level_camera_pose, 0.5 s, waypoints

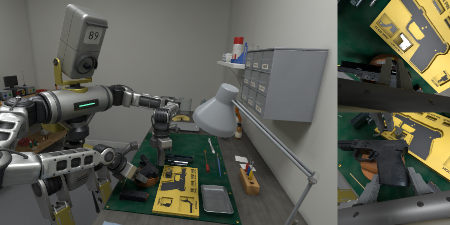R -101 467 716, 50 70 51, 72 0 -70, 57. L -18 444 796, 0 100 0, 44 0 -90, 11. Base. Camera 1401, 1 27 96, 100 -4 0
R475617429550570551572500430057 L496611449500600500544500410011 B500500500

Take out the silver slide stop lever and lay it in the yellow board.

R475617429549570551572500430047 L506620458500600500491500400000 B499500500
